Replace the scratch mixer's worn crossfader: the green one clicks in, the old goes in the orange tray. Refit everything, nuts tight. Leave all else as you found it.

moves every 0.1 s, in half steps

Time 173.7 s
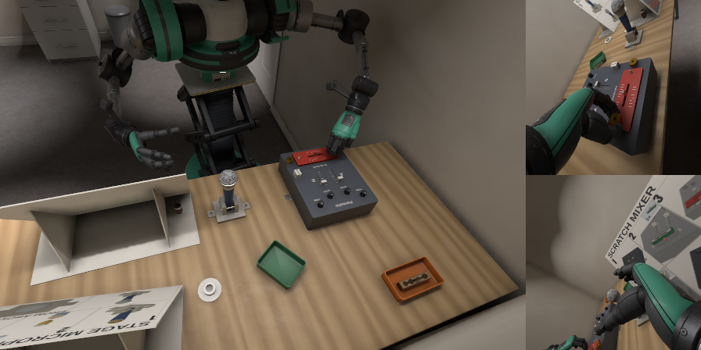C549 R449632389599484503503499400096t515488623i521606624m504606625r487607622l472604602e373641491 L575662426501600500556499583017t516468624i524436626m506437625r490457556l478458551e594598526

L504498501500600502500e494510425
L502498501500608500500t499486496m500508497
L502498500502614500500
L502498501502614500500e469504390
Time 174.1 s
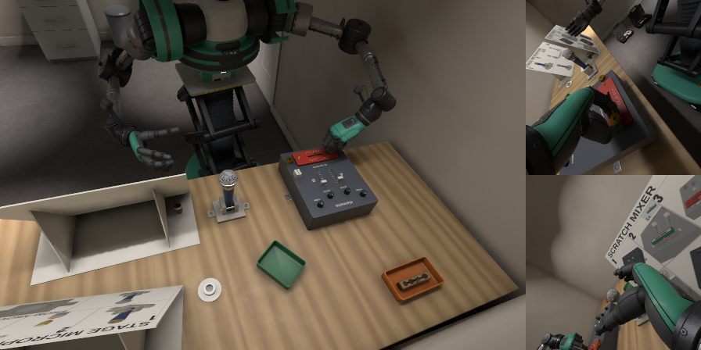C549 R449632389599484503503499400096t515488623i521606624m504606625r487607622l472604602e373641491 L575662426500600499598500519017t516468624i524435626m506436626r490457556l478458551e591601508

L502500501502602500500
L502498501501588498500t500489496i499509497m500507497
L502498501501568498500t500496499i500503499m500503499
L503500503504550499500t501500500i500499500m500499500
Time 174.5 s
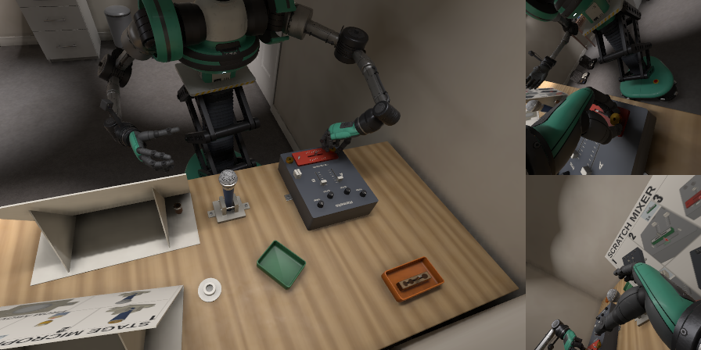C549 R449633389599484503503499400096t515488623i521606624m504606625r487607622l472604602e373641491 L575662426500600499590500456017t515468624i524436626m506436626r490457556l478458551e585601492

L503500503504528499500t501501500i500498500
Lt501502500i500498500m500499500
Lt501502500i500497500m500498500
Lt500505500i500495500m500496499r500500501l500500501
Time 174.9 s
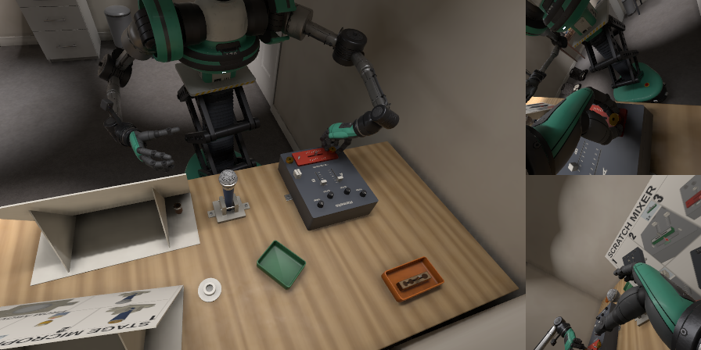C549 R449632389599484503503499400096t515488623i521606624m504606625r487607622l472604602e373641491 L576662426500600500584500446022t516470624i524433626m506433626r490457556l478458551e583601489

L500498500t500506500m500495499r500502503l500501504
Lt499505500m500496499r500503504l500501503
Lm500498500r500502507l501502505
L498498500500490500500m500501500l500500503e506494507
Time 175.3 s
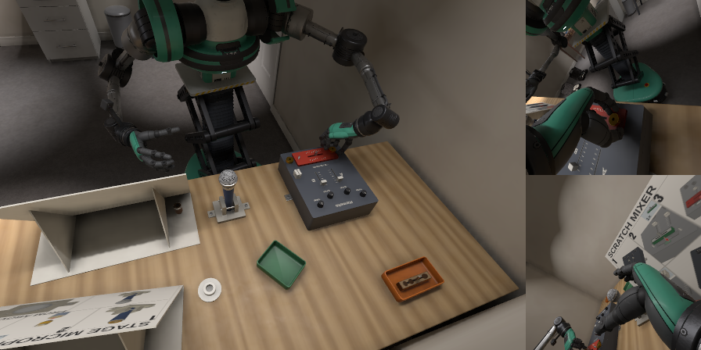C549 R449632389599484503503499400096t515488623i521606624m504606625r487607622l472604602e373641491 L576662426500600500584500446033t515476624i524429626m506428625r490460561l478460555e583601489

L498498500500474500500t500501500m500501500r500500504l500500503e511494518
L498498500500442500500r500500502l500500502
L498500500500406500500r500500502
L498500500498388500500e541500603
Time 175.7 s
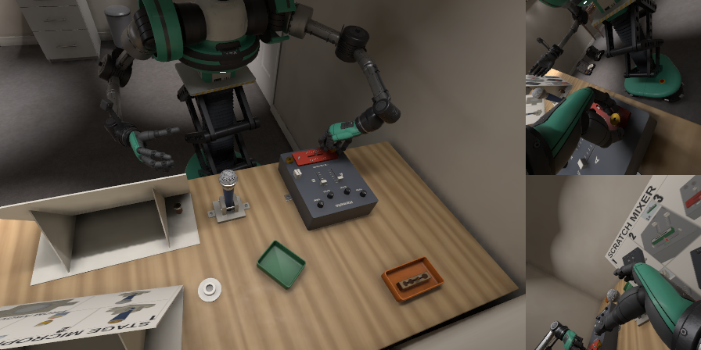C549 R449633389599484503503499400096t515488623i521606624m504606625r487607622l472604602e373641491 L575662426501600501599499484033t515477624i524429626m506429625r490460565l478460558e588601498

L498496500499382502500l501500501
L498496500499382502500
L500498500499384502500e518482601
L500498502497394503500l500501501
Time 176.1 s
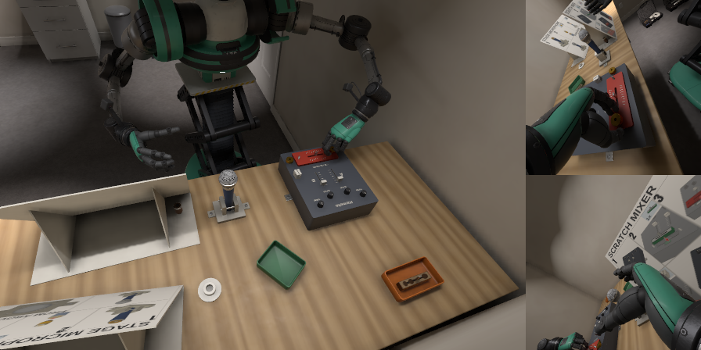C549 R449632389599484503503499400096t515488623i521606624m504606625r487607622l472604602e373641491 L575662426501600502577498564033t515477624i524429626m506429625r490460566l479460559e593598520

L498496500496408501500
L498496500498418500500
L498498500498420500500
L498500500498422500500
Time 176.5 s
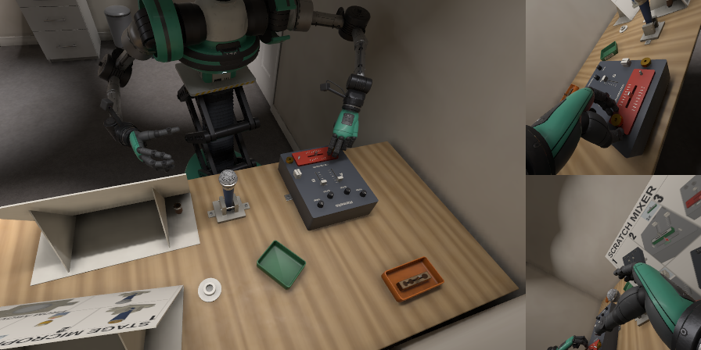C549 R449632389599484503503499400096t515488623i521606624m504606625r487607622l472604602e373641491 L575661426500600501523499597033t515477624i524429626m506429625r490460566l478461560e594596530

L498500500500422500500e499512504
L500500500500412502500e498534490
L500500500500402500500
L500500500500394500500
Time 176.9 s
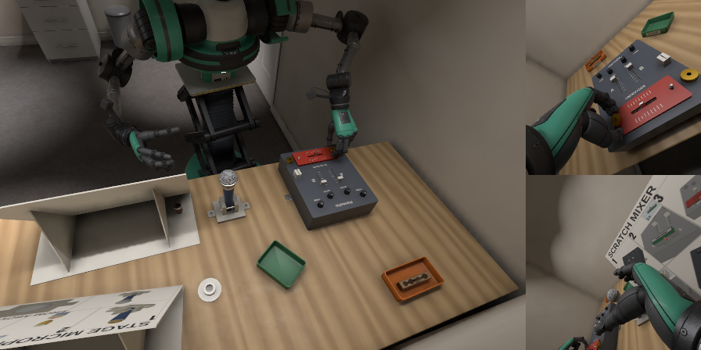C549 R449632389599484503503499400096t515488623i521606624m504606625r487607622l472604602e373641491 L574662426499600501460499592033t515477624i524429626m506429625r490460566l478461560e594600528

L501498498500388500500i500502500
L500502498500392500500t500495500i500506500m500505500
L498502500502406500500
L498500500502426500500i500506500m500505500
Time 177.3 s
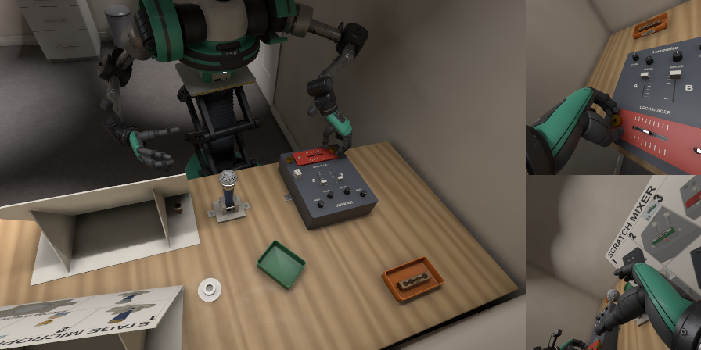C549 R449633389599484503503499400096t515488623i521606624m504606625r487607622l472604602e373641491 L575661426499600499408500539025t515474624i524434626m506433625r490460566l478461560e591606512

L499500502504444499500t500496500i500506500m500505500e485510446
L500502502504464499500t500496500i500506500m500505500
L500500500t500501500i500502500m500505500
Lt500499500i499503499m500501500
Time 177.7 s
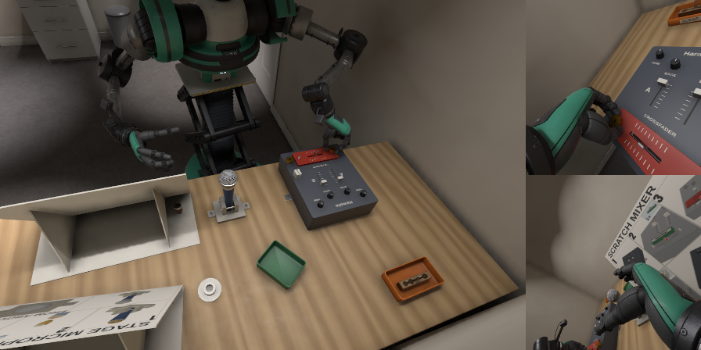C549 R449633389599484503503499400096t515488623i521606624m504606625r487607622l472604602e373641491 L575661426500600500401500512020t515472625i524438626m506437626r490460566l478461560e589607504

Lt501491497i499505498m500502498r500500499l501500499
Lt502485496i499508498m500505498r500500497l501500497
L498500500500528500500t502484495i499508497m500506497
L500500500500570500500i498509497r500500497l501500497
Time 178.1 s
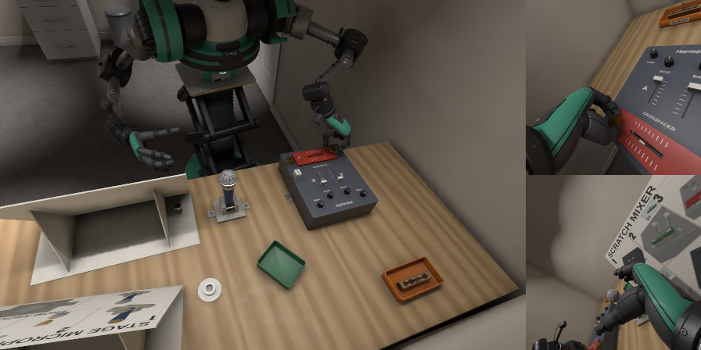C549 R449633389599484503503499400096t515488623i521606624m504606625r487607622l472604602e373641491 L574662426500600500404500526017t515470624i524439626m506438625r490460564l479461557e590607506

L500500500500598500500m500507497r500500497l501499497e523476587
L500498500500606498500t502484495i498509497
L500498500498606499500t502483495i498510497r500500497l500500498
L498500500498606500500r500499497l500500498
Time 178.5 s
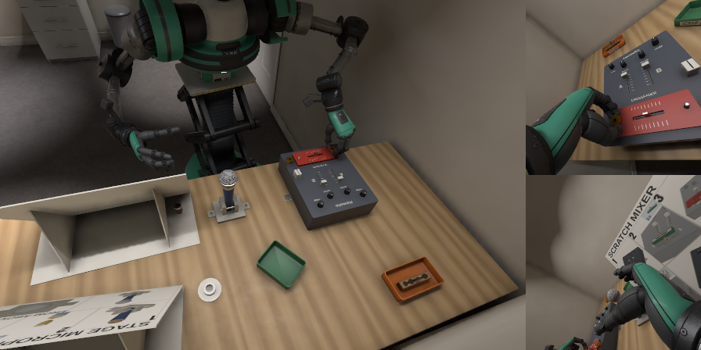C549 R449632389599484503503499400096t515488623i521606624m504606625r487607622l472604602e373641491 L574662426500600501449499586017t515470624i524439626m507438625r490460560l479460554e593603524

L500500500500600500500l500500498e502476553
L500498500500592500500m499507497r500499497l500499498
L500498500498584500500
L500500500498582500500
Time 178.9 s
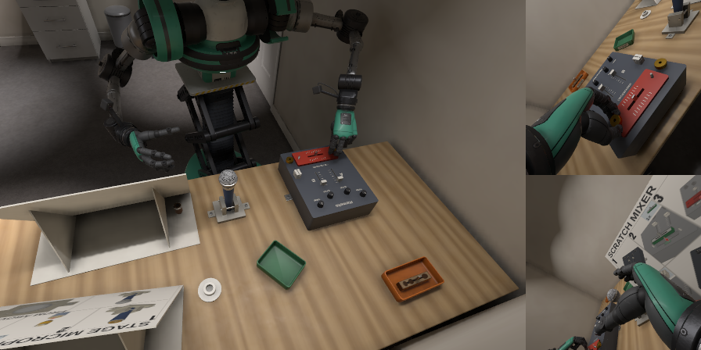C549 R449632389599484503503499400096t515488623i521606624m504606625r487607622l472604602e373641491 L574662426501600501513499599017t515470624i524439626m506438625r490459557l479460552e594599531

L502498500498582500500r500499499l500499499
L502498500500586500500e501506469
L502500500500592500500
L502500500500600500500t500484495r499499499
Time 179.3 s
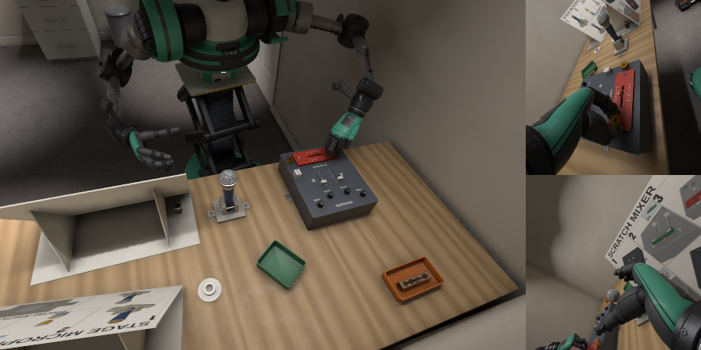C549 R449632389599484503503499400096t515488623i521606624m504606625r487607622l472604602e373641491 L574662426501600500571499571017t516470624i524438626m506438624r490458556l478459551e594601525

L502500500500604500500e490514414
L502500500502606500500
L501500498502608500500
L500500498502604500500e469500398
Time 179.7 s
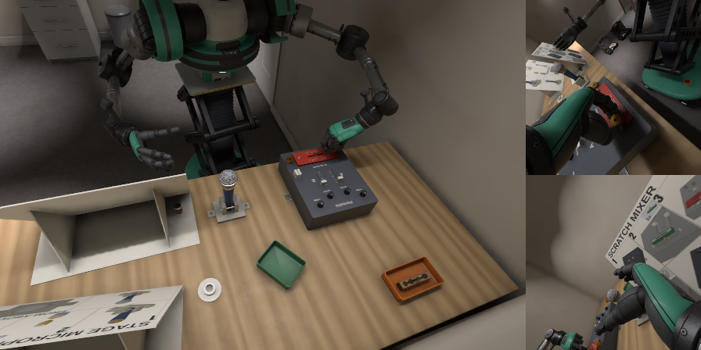C549 R449632389599484503503499400096t515488623i521606624m504606625r487607622l472604602e373641491 L575662426500600499600500500017t516470624i524438626m506438624r490458556l478459551e590604506

L500500500502594500500
L500500500501580498500t500490498i499506498m500504499e470488425
L500500500501560498500t500498500i500501500m500501500
L500500500501540498500t500501500i500499500m500499500
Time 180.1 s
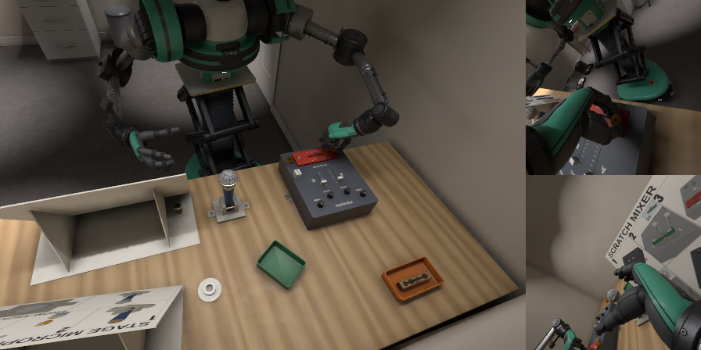C549 R449632389599484503503499400096t515488623i521606624m504606625r487607622l472604602e373641491 L575661426499600499587500450018t516471624i524437626m506438625r490458556l478459551e584602491

L500500500501520498500t500501500i500499500m500499500
L500500500502502500500t500502500i500498500m500498500
L500500500502484500500t500502500i500498500m500497500
L500500500502460500500t499506500i499491500m500493500r500501502l500501501
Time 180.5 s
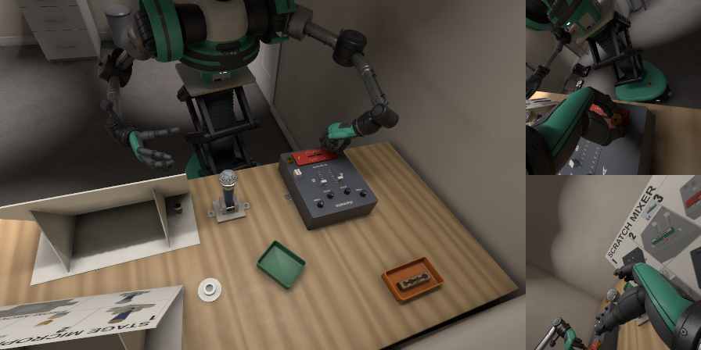C549 R449633389599484503503499400096t515488623i521606624m504606625r487607622l472604602e373641491 L575662425500600500589500454024t516474624i524435626m506435625r490458556l478459551e583602490

L500500502500424500500t499505500i499493499r500501504l500501503e531502562
L502498501500396500500t499503500i500496499r501503505l501503504
L503498503500384502500r500501506l501501505
L500498502499382502500e531490612
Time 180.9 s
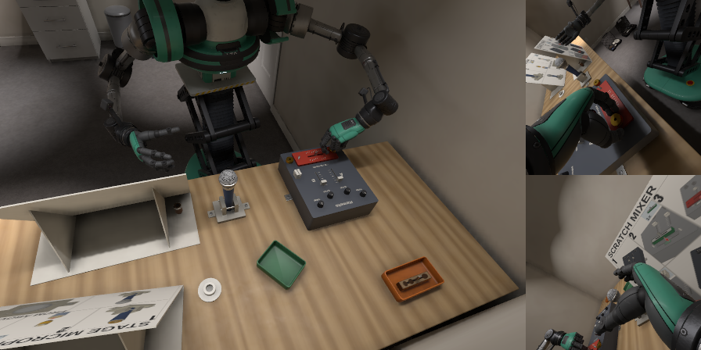C549 R449632389599484503503499400096t515488623i521606624m504606625r487607622l472604602e373641491 L575662426501600501596499527033t515478624i524429625m506430625r490460562l479461556e590603507

L498498500498382500500r500499503l500500503
L498496500498388500500r500500502
L498498500497400503500r500500502l500500502
L498498500497410503500
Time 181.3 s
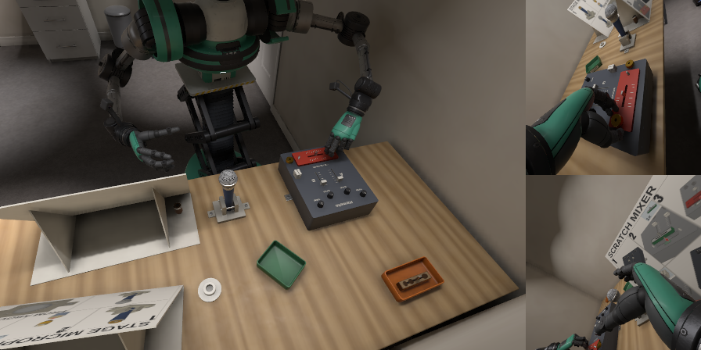C549 R449632389599484503503499400096t515488623i521606624m504606625r487607622l472604602e373641491 L575662426500600501549499587033t515478624i524429625m506430625r490460565l478461559e594599526

L498500500499416502500r500500501
L498498500500420500500
L498500500500420500500
L498500500500412500500e499522496
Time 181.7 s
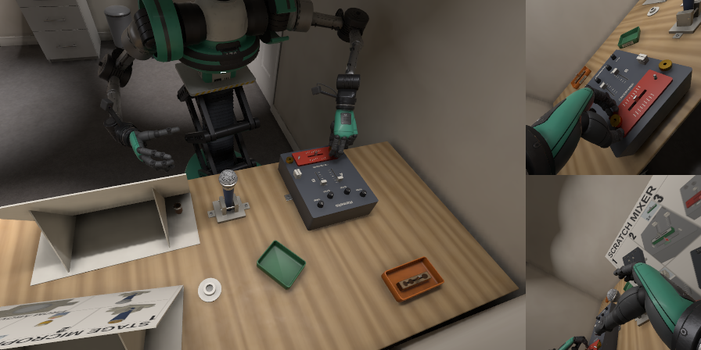C549 R449632389599484503503499400096t515488623i521606624m504606625r487607622l472604602e373641491 L574662426499600501491499600033t515478624i524429625m506430625r490460566l478461559e594598531

L500500500500402500500e496542476
L500500500500392500500
L500498498500386500500
L500500498500390498500t500495500i500504500m501504500
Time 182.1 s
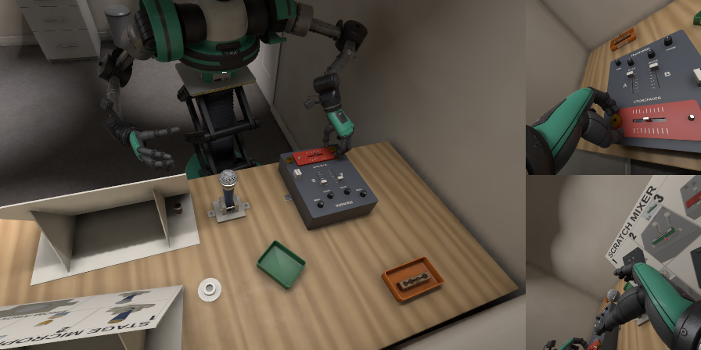C549 R449632389599484503503499400096t515488623i521606624m504606625r487607622l472604602e373641491 L574661426499600499423499564033t515477624i524429625m506430625r490460566l478461559e593606522

L500500500501402498500
L498502500502420500500t500495500i500505500m500504500e480518425
L498502500502442500500t500495500i500505500m500505500
L499500502504462499500t500496500i500505500
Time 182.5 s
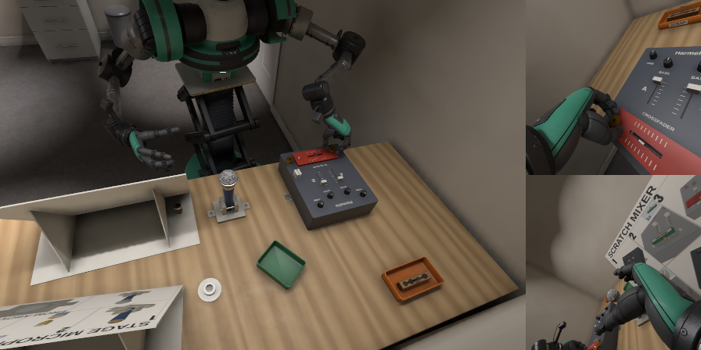C549 R449632389599484503503499400096t515488623i521606624m504606625r487607622l472604602e373641491 L574662425500600499401500517021t515472625i524436625m506435625r490460566l478461559e589610507

Lt500501500i500505500m500505500
L498500500502496500500t500499500i499500500m500501500
Lt500493498i499503499m500504498r500500499
Lt501486496i499505498m499506497r500500497l501500497
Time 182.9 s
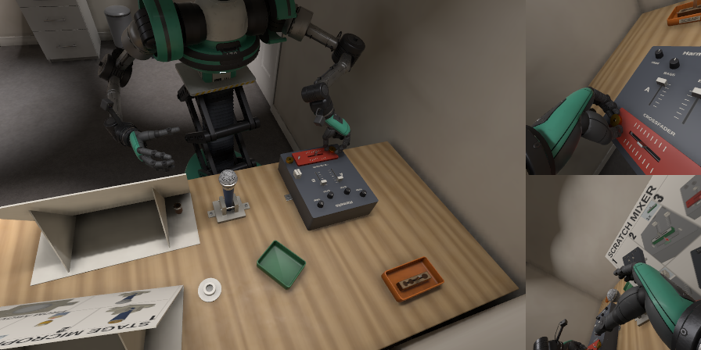C549 R449632389599484503503499400096t515488623i521606624m504606625r487607622l472604602e373641491 L574662426500600500401500512019t515470624i524437625m507436625r490460565l478461559e588611505

L500500502500520500500t502482494i499509497m499509496
L500500500500560500500t501484495r500500497
L500498502500592500500r500500497l501499498
L502498501500606500500l501499498e522468593
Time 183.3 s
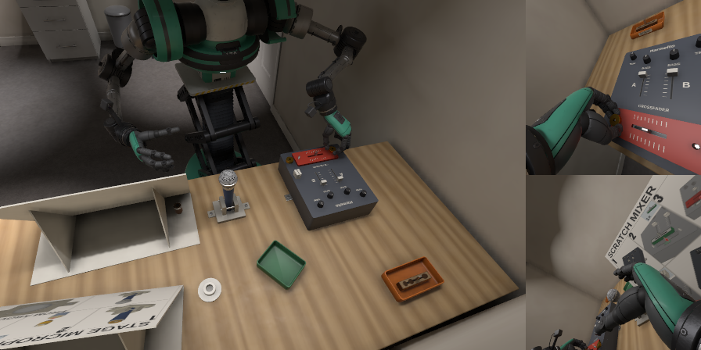C549 R449632389599484503503499400096t515488623i521606624m504606625r487607622l472604602e373641491 L574662426500600501418499557017t516469624i524438625m506437625r490460561l479460556e591608514

L502498500500608498500r500500497l500499498
L502498500498608499500l500500498
L502498500498604500500r500499497l500500498
L502498500498596500500e503474536
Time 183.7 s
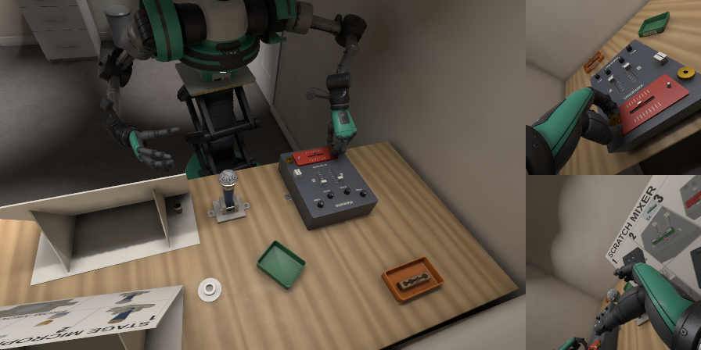C549 R449632389599484503503499400096t515488623i521606624m504606625r487607622l472604602e373641491 L574662426500600502480499598017t516469624i524438625m506437625r490459558l479460553e593603530

L502498500498588500500t499484495r500499498l500499498
L501498498498584500500
L501498498498582500500
L501498498498586500500r500499499l500499499
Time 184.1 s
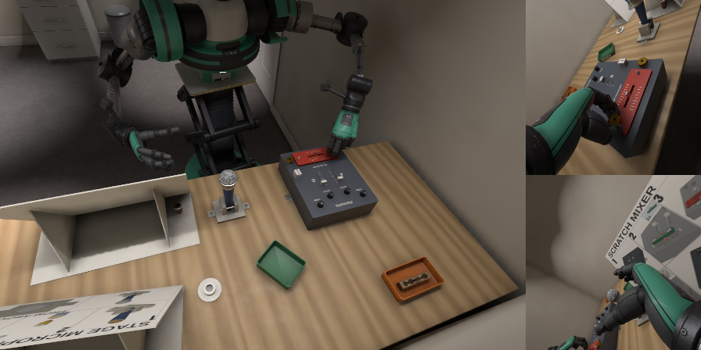C549 R449632389599484503503499400096t515488623i521606624m504606625r487607622l472604602e373641491 L574662426500600501540499591017t516469624i524438625m506437625r490459557l478459551e593601530

L501498498498594500500
L501498498498600500500
L501498498498604500500t499484495r499499499e490514416
L500498498500608500500
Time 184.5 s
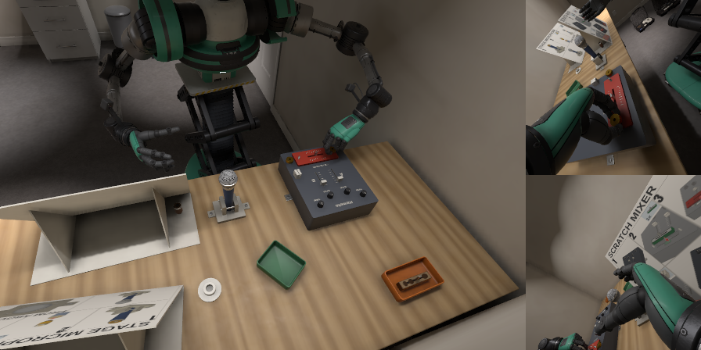C549 R449632389599484503503499400096t515488623i521606624m504606625r487607622l472604602e373641491 L575662426500600500591500541017t516469624i524438625m506437625r490458556l478458551e592605517

L500498498500608500500
L500500498500604500500e471494398
L498498499500596500500
L498498499501582498500t499490497i499505499m500504499
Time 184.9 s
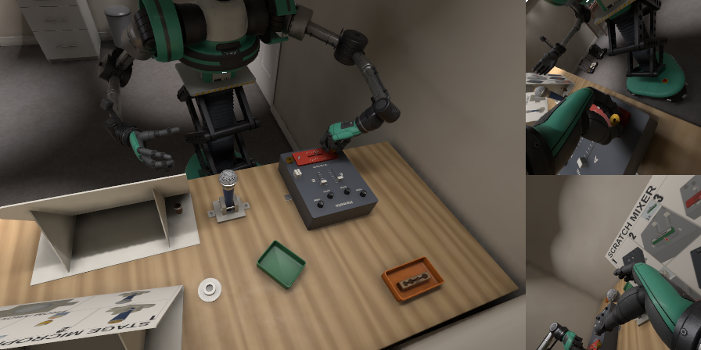C549 R449633389599484503503499400096t515488623i521606624m504606625r487607622l472604602e373641491 L575662426500600499595500470017t516469624i524438625m506437625r490457556l478458551e587604497

L498498499502564500500t500497500i500501500m500501500
L498498499500544500500t500501500i500499500m500499500
L498500499500522500500t500501500i500499500m500499500
L500500500502504500500t499501500i500498500m500498500
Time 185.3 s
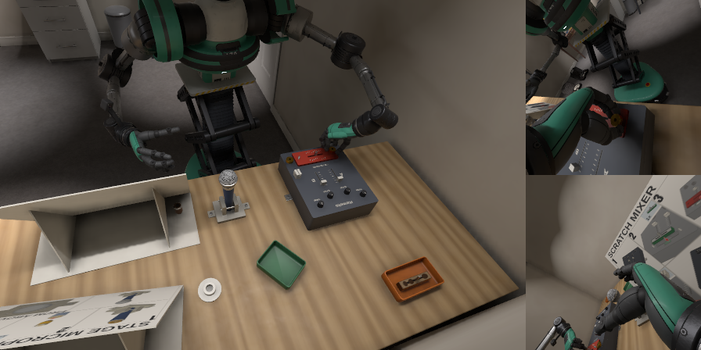C549 R449632389599484503503499400096t515488623i521606624m504606625r487607622l472604602e373641491 L575662426499600500584500446020t516472625i524436625m506436625r490457556l478458551e583604489

L500500500502486500500t500502500i500497500m500497500
L500498500500462500500t499505500i500494500m500494500r500501502l500501501e517496529
L500498502500426500500r500502506l501503503
L500498502500398500500i499496500r500501504l500501504
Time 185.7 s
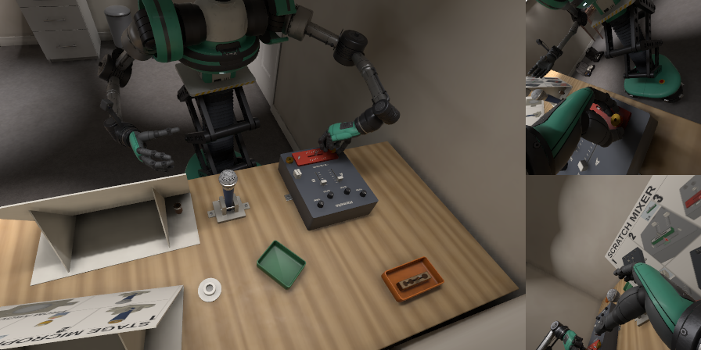C549 R449633389599484503503499400096t515488623i521606624m504606625r487607622l472604602e373641491 L575662426501600501598500482031t515476625i524431625m506430625r490459559l478460553e586604495

L500498502498384500500m501498500r500501503l500501503e538500608
L500496500498382500500r500501505l501501505
L500498502499382502500
L500498500499386502500r500500504l501500504e515482597
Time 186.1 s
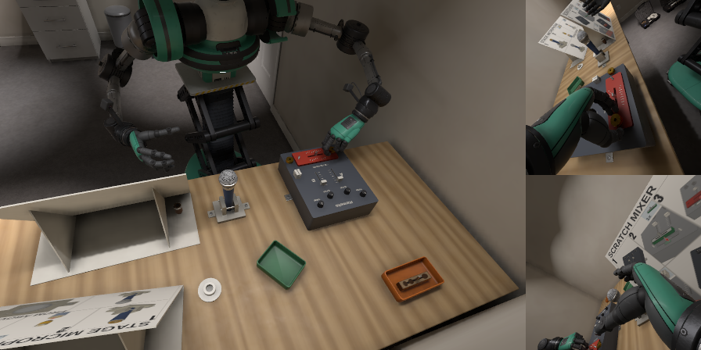C549 R449632389599484503503499400096t515488623i521606624m504606625r487607622l472604602e373641491 L575662426501600502578498563032t515477625i523429625m507429625r490460565l479461558e593603518

L500498500497398503500l500500502
L498498500496410501500
L498498500498416500500
L498496500498418500500
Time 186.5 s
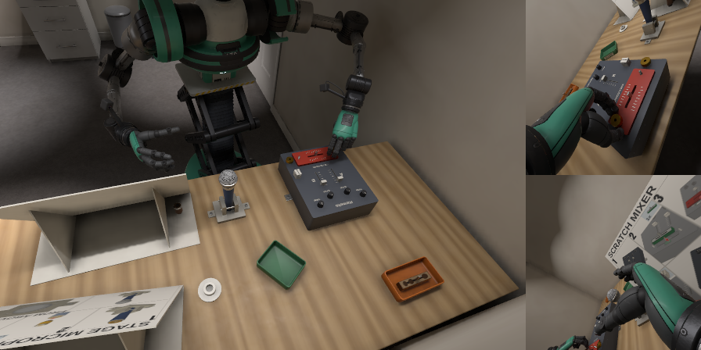C549 R449632389599484503503499400096t515488623i521606624m504606625r487607622l472604602e373641491 L575662426500600501522499597033t515477625i523429625m507429625r490460566l478461560e594600530

L498498500498420500500
L498500499498414500500e495530497
L498502500500404500500
L500500500500394502500e493544452
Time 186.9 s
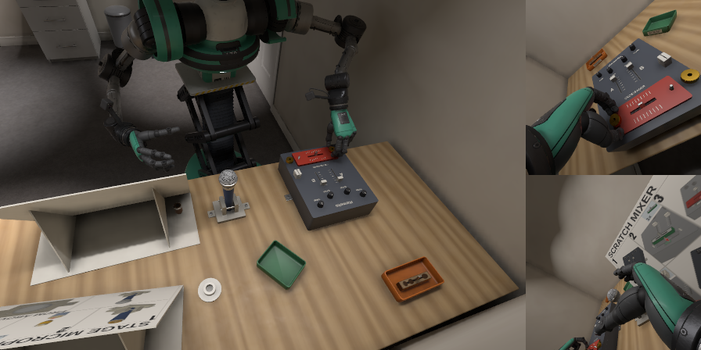C549 R449632389599484503503499400096t515488623i521606624m504606625r487607622l472604602e373641491 L574662426500600500458499591033t515477625i523429625m507429625r490460566l478461560e593604530

L500498498500386500500
L500502498500388500500t500495500i500504500m500504500
L500500500500400500500m500505500e481528412
L499500502502418500500t500495500i500504500
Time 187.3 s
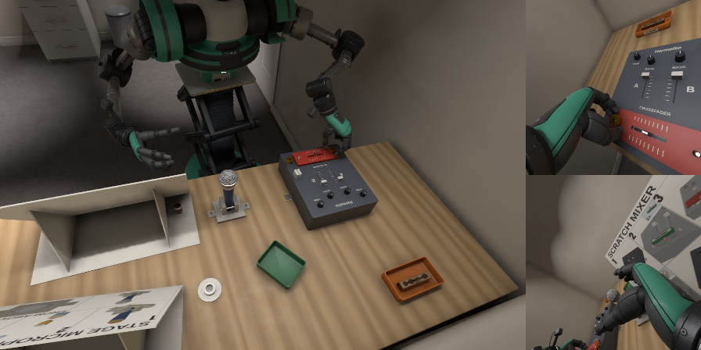C549 R449633389599484503503499400096t515488623i521606624m504606625r487607622l472604602e373641491 L574662426499600498407500536025t515473625i523433625m507433625r490460566l478461560e590612514

L499500502504440499500t500495500i500504500m500505500
L498500500504460499500t500495500i500504500m500505500
L498500500502480500500t499500500i500504500m500505500
Lm500499500
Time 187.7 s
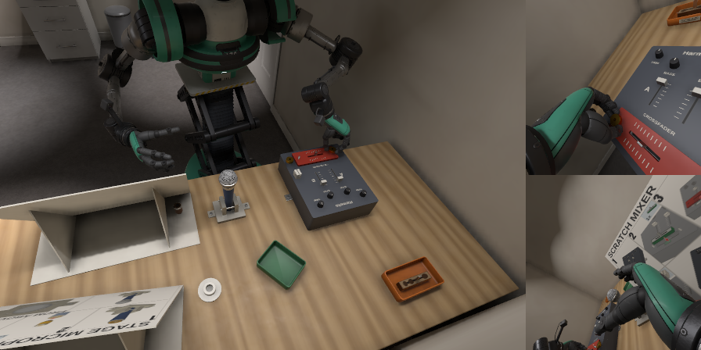C549 R449632389599484503503499400096t515488623i521606624m504606625r487607622l472604602e373641491 L574662426500600499401500512020t515471625i524436626m507436626r490460566l478461560e587615506

Lt501493498m500503498
Lt501486496i499505498m499506497r500500497l501499498
L500500500502516500500
L500500500502556500500i499506498r500500497l501500497
L502498500500592500500m500506498r500500497l501500498e528468582
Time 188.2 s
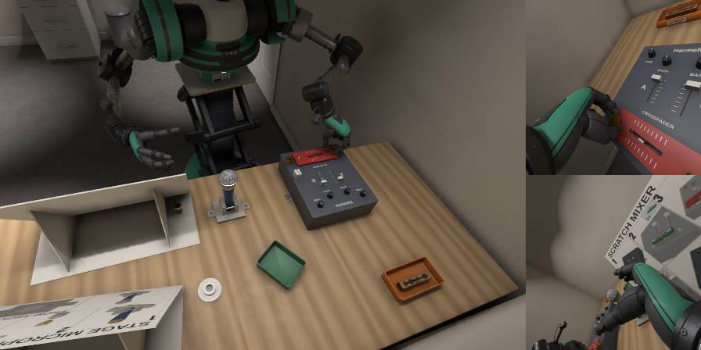C549 R449633389599484503503499400096t515488623i521606624m504606625r487607622l472604602e373641491 L574662426500600501404500530017t515469624i523437625m506436625r490460563l479460557e589614509

L502498501498606500500t501488497m500507498l500500498
L502498500498606499500t501486496i499507498r500500497l500500498
L502498500500606498500t501484495m500507497l500500498
L502498500500604500500t501483495i499507498r500499497l500499498
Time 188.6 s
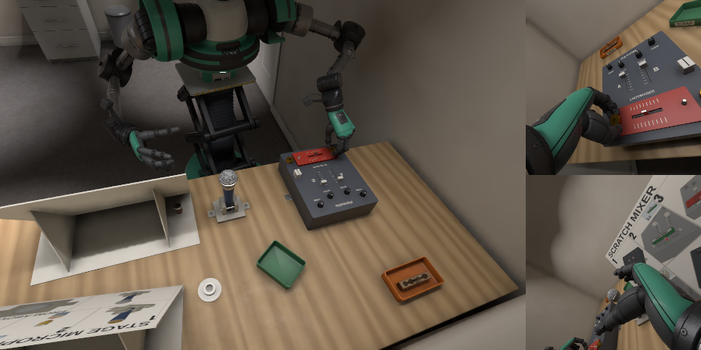C549 R449632389599484503503499400096t515488623i521606624m504606625r487607622l472604602e373641491 L574662426501600501453499588017t515469624i524437625m506437625r490460560l479460555e593607527

L502498500498598500500m500507497l500499498
L502498500496592501500r500499498l500499498
L501498498498588500500e502488500
L501496498498586500500r500499498l500499498
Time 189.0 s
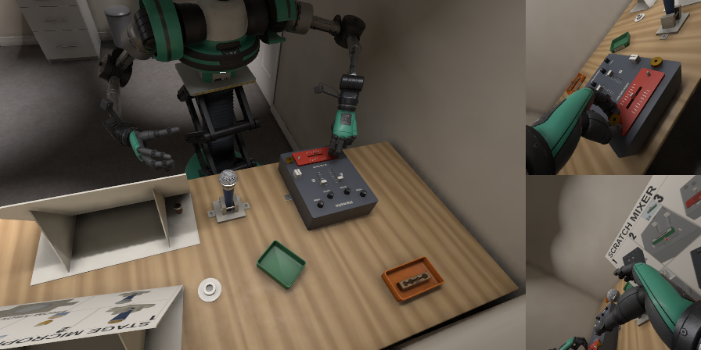C549 R449632389599484503503499400096t515488623i521606624m504606625r487607622l472604602e373641491 L574662426501600501520499598017t515469624i524437625m506437625r490459557l478459552e593604531

L501498498498588500500
L501498498500594500500
L501498498500602500500t499483495i499508498r500498499
L499498496500606502500
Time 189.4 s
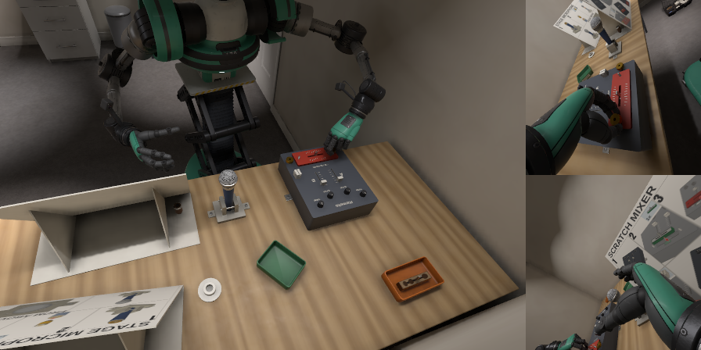C549 R449632389599484503503499400096t515488623i521606624m504606625r487607622l472604602e373641491 L575662426501600500577499563017t516468624i524437625m506437625r490458556l478458551e592607521

L500498498500606502500e482510401
L500498498500608500500
L498500499500604500500
L498500499502594500500
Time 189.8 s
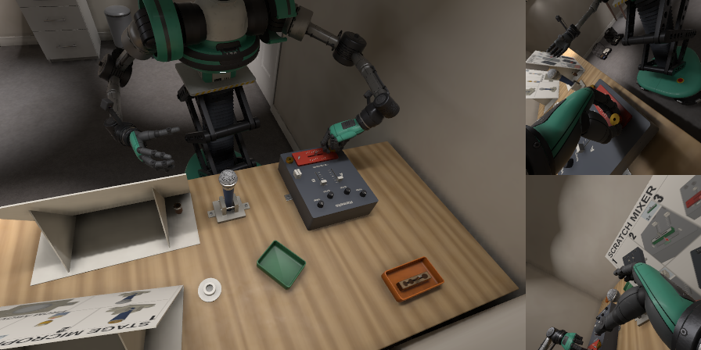C549 R449632389599484503503499400096t515488623i521606624m504606625r487607622l472604602e373641491 L575662426500600499600500491017t515468624i524437625m506437625r490457555l478458551e587609501

L498500499502580500500t500490497i499505498m500505498
L498498499501562498500t500498500i500501500m500501500e477488446
L498498499501542498500t500501500i500499500m500499500
L498500500502520500500t500501500i500498500m500498500
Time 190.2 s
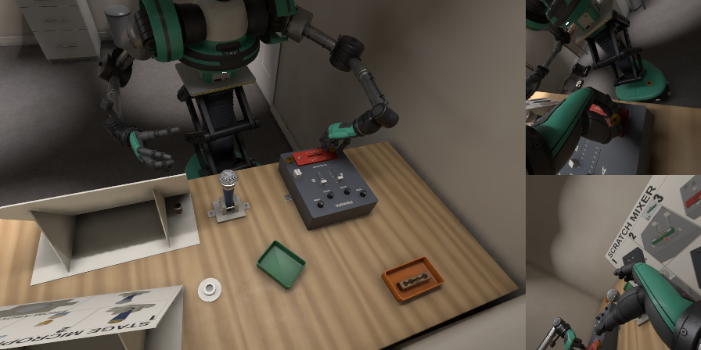C549 R449633389599484503503499400096t515488623i521606624m504606625r487607622l472604602e373641491 L575662426500600499585500448019t515470625i524436626m506436625r490457555l478458551e582607490

L498500500502500500500t499501500i500498500m500498500
L498500500502484500500t500502500i500497500m500497500
L500498500500460500500t500507499i500494500m500494500r500502502l500501502
L500498502500424500500t500507499m500496500r500501504l500501503
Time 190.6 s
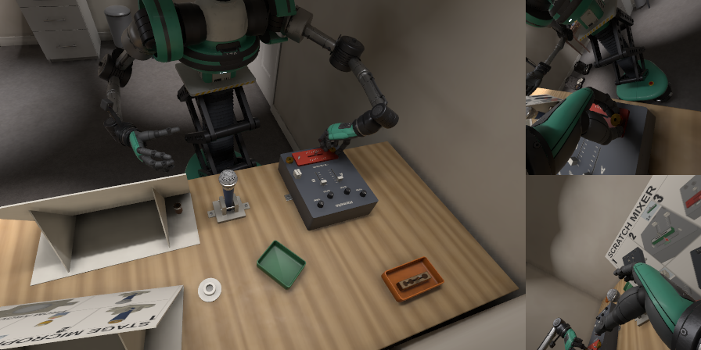C549 R449633389599484503503499400096t515488623i521606624m504606625r487607622l472604602e373641491 L575662425500600500591500458026t515473625i524432625m506432625r490457556l478459551e583608492

L500498502500394502500t500504500m500497500r500502507l501502506e539506593
L502498501499384502500t500501500l500500504
L500498502499382502500l500500502
L500498502499382502500i499500500r500500502l500500502e523488612
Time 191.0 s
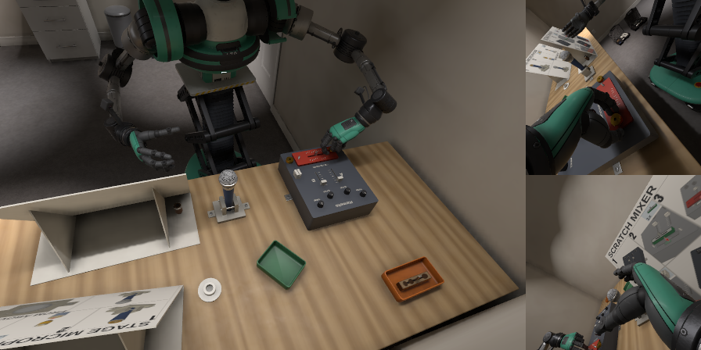C549 R449632389599484503503499400096t515488623i521606624m504606625r487607622l472604602e373641491 L575662426501600501593499537033t515477624i524429625m506429625r490459563l478460556e591609513

L500498500498386500500r500500502
L498498500498396500500
L496498501497406503500r500500502l501500501
L498498500497410503500
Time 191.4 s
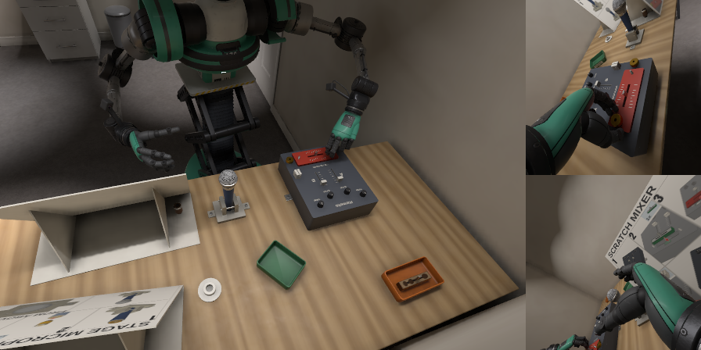C549 R449632389599484503503499400096t515488623i521606624m504606625r487607622l472604602e373641491 L574662426500600501541499591033t515477624i523429625m506429625r490459565l478460558e593605529

L498498500498412500500r500501501l500500501
L498500500500412500500e496522507
L498500500500404500500l500501501e491546488
L500502500500394500500
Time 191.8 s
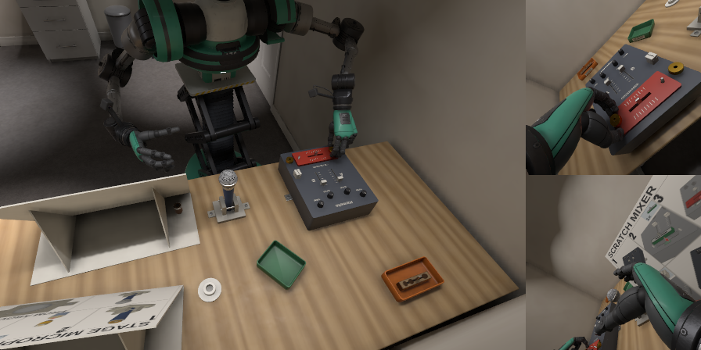C549 R449632389599484503503499400096t515488623i521606624m504606625r487607622l472604602e373641491 L574662426499600501475499597033t515477624i523429625m506429625r490460566l478461559e592608531

L501500498500386500500
L500500498500384500500t500498500i500502500m500502500
L498498499500394498500t500495500i500505500m500505500
L498500500501410498500
